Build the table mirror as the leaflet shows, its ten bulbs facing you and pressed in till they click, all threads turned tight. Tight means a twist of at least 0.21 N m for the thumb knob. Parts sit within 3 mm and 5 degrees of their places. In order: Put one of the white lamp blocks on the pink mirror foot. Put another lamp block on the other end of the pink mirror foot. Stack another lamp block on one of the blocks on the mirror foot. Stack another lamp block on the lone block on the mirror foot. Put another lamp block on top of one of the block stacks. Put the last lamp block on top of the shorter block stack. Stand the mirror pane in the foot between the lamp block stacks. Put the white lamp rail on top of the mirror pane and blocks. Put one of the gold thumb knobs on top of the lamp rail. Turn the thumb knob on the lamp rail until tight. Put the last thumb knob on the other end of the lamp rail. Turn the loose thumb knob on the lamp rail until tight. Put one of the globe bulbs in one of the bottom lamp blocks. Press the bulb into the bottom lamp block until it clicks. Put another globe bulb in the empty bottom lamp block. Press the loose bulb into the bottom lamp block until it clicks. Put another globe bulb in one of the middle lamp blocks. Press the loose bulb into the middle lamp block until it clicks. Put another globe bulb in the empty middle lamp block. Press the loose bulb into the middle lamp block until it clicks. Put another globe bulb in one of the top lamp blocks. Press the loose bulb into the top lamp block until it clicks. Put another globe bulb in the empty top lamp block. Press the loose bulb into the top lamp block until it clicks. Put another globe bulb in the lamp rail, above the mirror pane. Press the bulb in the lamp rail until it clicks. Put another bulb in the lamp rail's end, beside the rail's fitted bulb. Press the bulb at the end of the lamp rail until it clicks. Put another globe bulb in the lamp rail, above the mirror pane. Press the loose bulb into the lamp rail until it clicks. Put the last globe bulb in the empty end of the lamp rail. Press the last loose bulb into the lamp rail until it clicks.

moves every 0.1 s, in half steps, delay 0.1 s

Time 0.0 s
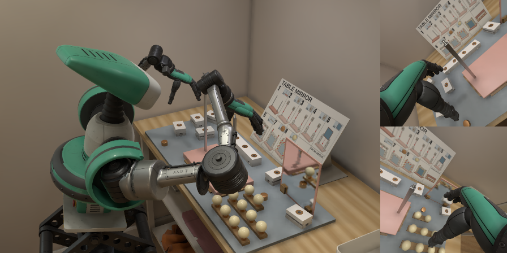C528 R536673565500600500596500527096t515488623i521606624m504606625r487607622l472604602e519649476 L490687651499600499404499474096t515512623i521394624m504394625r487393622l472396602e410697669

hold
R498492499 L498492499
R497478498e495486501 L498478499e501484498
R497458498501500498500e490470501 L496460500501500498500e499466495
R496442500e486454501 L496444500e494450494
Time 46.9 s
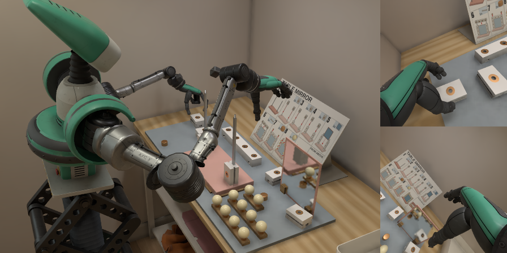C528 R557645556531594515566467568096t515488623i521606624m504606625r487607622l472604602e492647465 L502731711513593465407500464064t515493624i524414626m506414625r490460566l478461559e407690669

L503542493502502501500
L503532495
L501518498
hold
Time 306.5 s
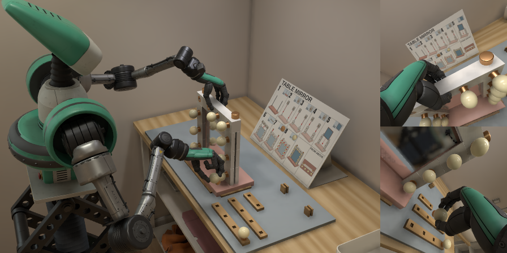C528 R512710563551585483581460543026t515526625i524567625m506567626r490541557l479541551e455705481 L520676613507598482409499458030t516472623i520427626m504426627r488426622l473426609e431664657

R440454602512492446500e493530570
R445454602511492448500e501522573
R454450602511490448500e506516576
R462446604511490448500e512510578
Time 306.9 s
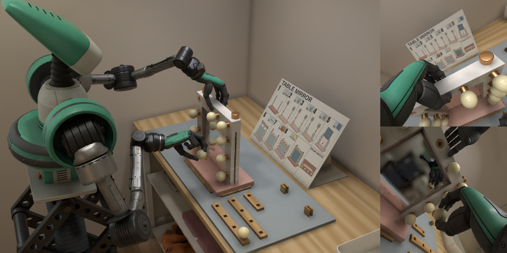C528 R501700584578562492559431542026t515526625i524567625m506567626r490542556l478542551e454710496 L520676613507598482409499458030t515472623i520427626m504426627r488426622l473426609e431664657

R474442603511490448500e520502580
R486436600512492451500e524492580
R499436595511492454500e529484578
R509438588509492458500
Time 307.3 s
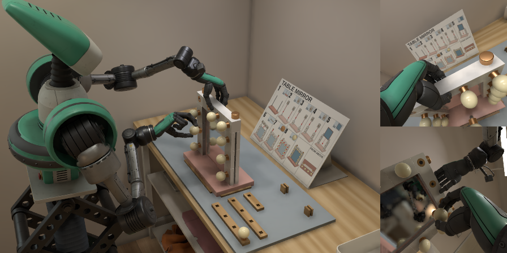C528 R497686604595531501529412538026t515526625i524567625m506567626r490542556l478542551e458709513 L520676613507598482409499458030t515472623i520427626m504426627r488426622l473426609e431664657

R519458567507494470500
R527476541505496485500
R523494517
hold
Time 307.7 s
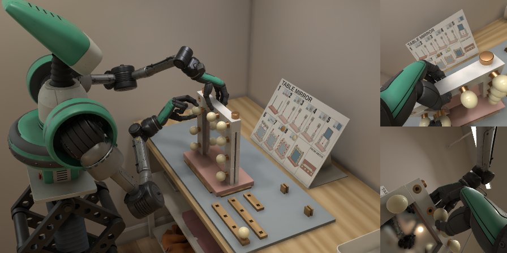C528 R501678616599513505511407534026t515526625i524567625m506567626r490542556l478542551e462706521 L520676613507598482409499458030t516472623i520427626m504426627r488426622l473426609e431664657

R503500499
hold
hold
R502502501500498500500
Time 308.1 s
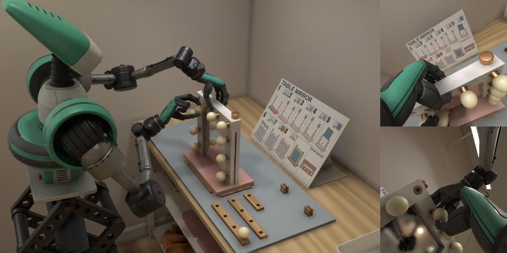C528 R502678616599514505511407534026t515526625i524567625m506567626r490542556l478542551e462706520 L520676613507598482409499458030t516472623i520427626m504426627r488426622l473426609e431664657

R503502504500494500500
hold
R504500502
R504498502
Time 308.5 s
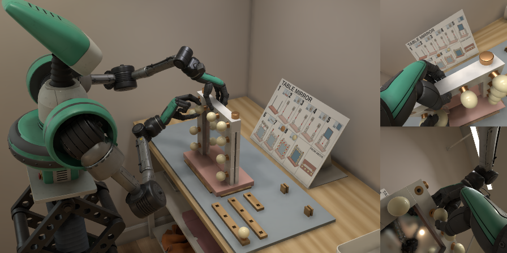C528 R502678617599514508510407535026t515526625i524567625m506567626r490542556l478542551e463706519 L520676613507598482409499458030t516472623i520427626m504426627r488426622l473426609e431664657

R507500503
R509500504
R511500505
R511498505
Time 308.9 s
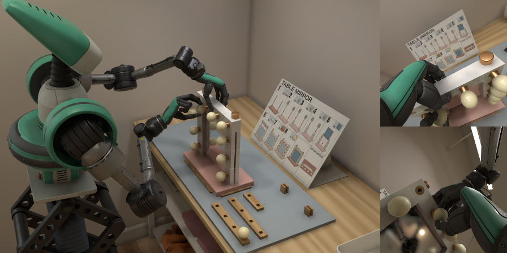C528 R504678618599514508510407535026t515526625i524567625m506567626r490542556l478542551e463706520 L520676613507598482409499458030t516472623i520427626m504426627r488426622l473426609e431664657

R511500505
R507500503
R507500503 Lt504471488
hold
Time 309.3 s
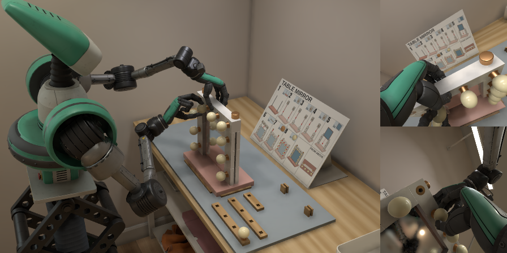C528 R504678618599514508510407535026t515526625i523566625m506567625r490542556l478542551e463705520 L520676613507598482409499458030t516472623i520427626m504426627r488426622l473426609e431664657

hold
Rt502518495i499493498m499491497
R504500500t501506499i500498499m500497499
Rt500499500i500501500m500501500
Rt500499500i500502500
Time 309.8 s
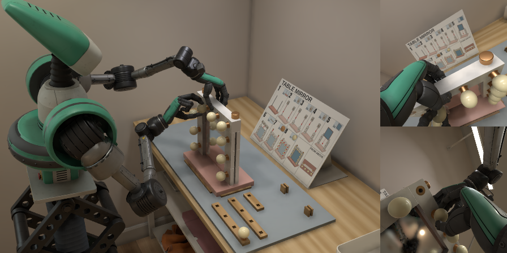C528 R504678618599514508510407535028t514524625i524567625m506567626r490542556l478542551e463705520 L520676613507598482409499458030t516471623i520427626m504426627r488425622l473426609e431664657

Rt500499500i500502500m500502500
Rt500499500i500503500m500502500
R502500501t501495500i500505501m500506500r500499501l500499501
R498500499t501492500i500508501m500508500r500497503
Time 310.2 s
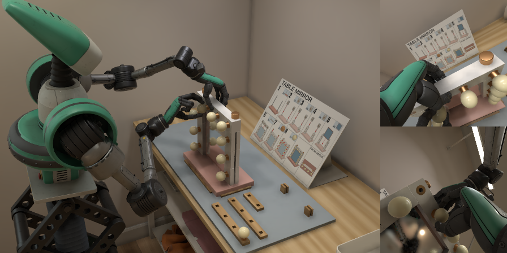C528 R505678618599514508510407535035t514521625i524571625m506571626r490542556l478541551e464705520 L520676613507598482409499458030t516472623i520427626m504426627r488425622l473426609e431664657

R486498493i500506500r500498506l500499504
R473494487t500497500l500499503
R466484488l501499506
R469472494t500501500i500501500r500500502
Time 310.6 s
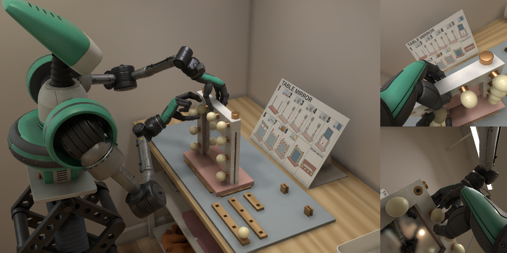C528 R501677616599514508510407535047t515515625i524576625m506577626r490540562l478540555e462706519 L520676613507598482409499458030t516472623i520427626m504426627r488425622l473426609e431664657

R485470504r500500502l501499504
R503476512r500500502l500500502
R518482518r500500502 L498502499
R523484517r500500502l500500501e515486516 L493500497
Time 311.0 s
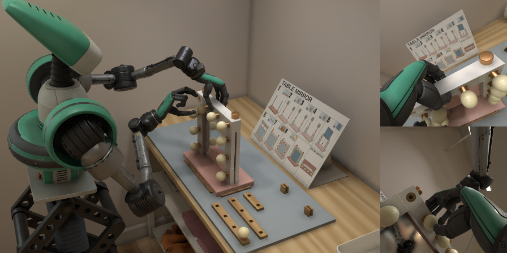C528 R500672618599514508510407535046t515516625i524577625m506577626r490540564l479539559e462706522 L520676613507598482409499458030t516471623i520427626m504426627r488425622l473426609e431664657

R524488516 L489500495t504470487l500502500
R523490513 L486500493t504469486i500518496m501510497l500502500
R523496511t504507500 L484500492t504466484i500522495m501513496r500503499
R526496510t507510500 L484500492t505465482i499526494m501516496r500505499
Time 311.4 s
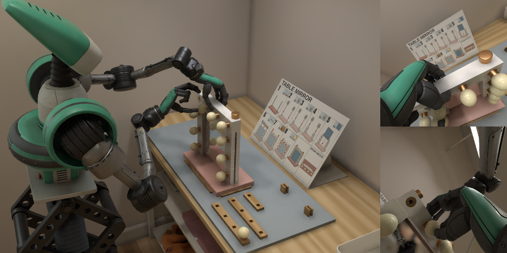C528 R502670620599515508512407535055t509507624i524577625m506577626r490540566l479539560e463704525 L519676612508598482409500458030t516467622i521422626m504422627r488421622l473422609e430665657

Rt509513500 Lt503469485i499531491m500521493l500504500
R523498502t511517500 Lr500506499l500504500
R521498501t513520500 Lt503471486i499531491m500521493
Rt514522500 Lt503472487i499530492m500520494
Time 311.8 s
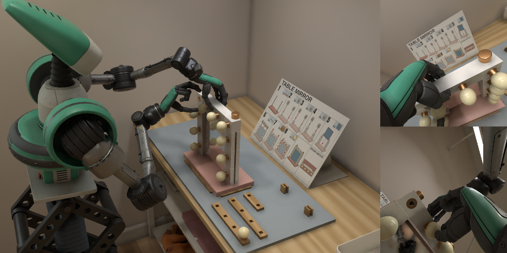C528 R502669621598517507513407536057t508505623i524577625m506577626r490540566l479539560e463704526 L518676612509598483409501458030t516466622i522422626m504421627r488421622l473421609e430665657

R521498501502498492500t515524500 Lt503473488i499529492
Rt516526499 Lt503471486i498531492m501521494
Rt517528499
R522500504t517530498
Rt518532497
Rt518533496
R514500498t519535495 L494500495
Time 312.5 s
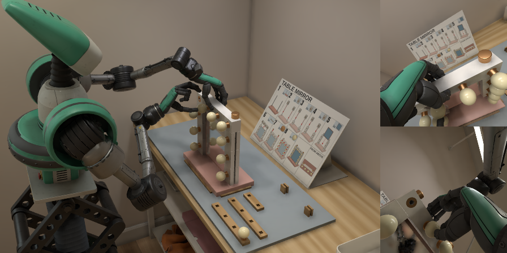C528 R502670621598517506514408536055t510507624i524577625m506577626r490540566l479539560e463704526 L518676612509598483409500458030t516466622i521421626m504421627r488420622l473421609e430665657

R498508486t520535495 L504500500
R482512474503498495500 L511500505
R476510467500502500500t514529493 Li500528492m500518494
R481514447493510514500t499502499 Lt503470488i500523494m500514496
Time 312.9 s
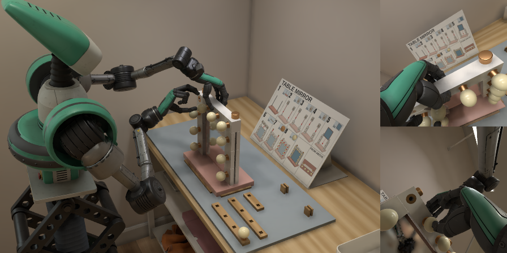C528 R500671618598516507513408536032t526531623i524577625m506577626r490540566l479539560e462706523 L519676613508598482409499458030t516470623i520425626m504425627r488424622l473424609e430665657

R493524417484522534500t489481504e471522468 Lt503472489i500519495m500511496l500502500
R508534395477528549500t487478505e465524466 L502500501t502473490m500511497
R518542387475528557500t490484503e465522466 Lt502474491i499517496m500510497
R526548389475526557500t495492501e468518465 Lt502475491l500502500
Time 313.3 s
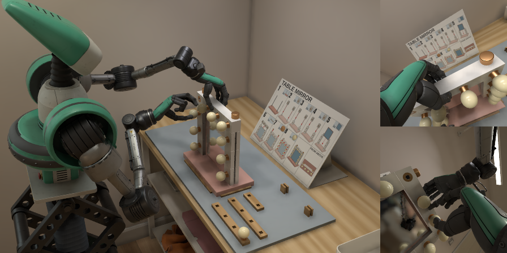C528 R498676602593535493535416541038t520524624i524577625m506577626r490540566l479539560e457710516 L520676613507598482409499458030t516471623i521427626m504426627r488425621l473425609e431664657

R534550390478522556500e473512463 Lr500501500
R540554393480518557500e479508461 Lt503473490
R543554394482514556500e486506460 Lt503470488i499519495m501511497r500502500l500502500
R547556396483512554500 Lt503469487
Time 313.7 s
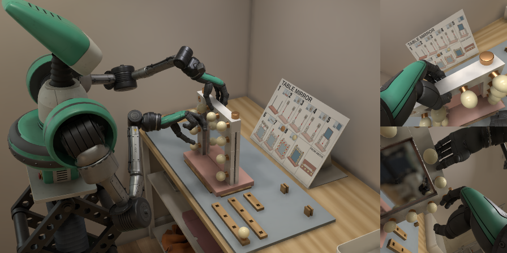C528 R504689577567568471573448545046t515517625i524577625m506577626r490540566l479539560e451713506 L520676613507598482409499458030t516472623i521427626m504426627r488425622l473426609e431664657

R551556396485508550500 Lt503468487
R555556398488504549500
R558556397491500547500 Lt503470488
R560554398495498544500
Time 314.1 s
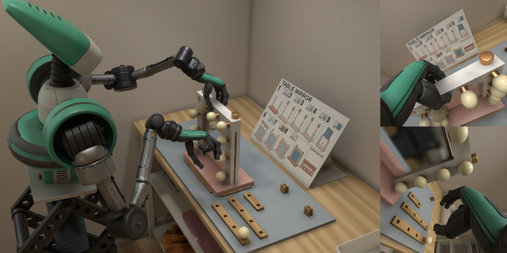C528 R514701556538584461587481545046t515516625i524577625m506577626r490540566l479539560e449713497 L520676613507598482409499458030t516472623i520427626m504426627r488425622l473426609e431664657

R562554397497494539500
R564552398501490536500 Lt503471489
R566552398503488535500
R567552401507486532500
